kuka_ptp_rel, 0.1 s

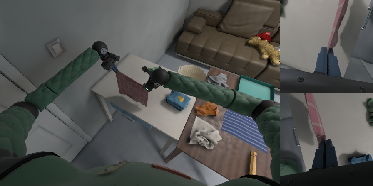R joints 50 36 -75 120 -144 74 17, 664 13 1062, 43 29 -86, 83 -49 25, 2. L joints 36 42 -39 103 61 -87 102, 780 246 1062, 15 -28 -95, -87 41 -26, 2. Torso joints 939. Base. Head 6 53. Camera 138 9 1689, 59 6 -81, 10 -100 0

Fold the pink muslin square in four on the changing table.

R: PTP_REL {A1 -0.43, A2 0.14, A3 -0.02, A4 -0.23, A5 -0.06, A6 -0.94, A7 -0.20}
R: GRIP(5.5)
L: PTP_REL {A1 -0.08, A2 -0.08, A3 -0.26, A4 -0.21, A5 -0.42, A6 0.03, A7 -0.05}
L: GRIP(0.1)
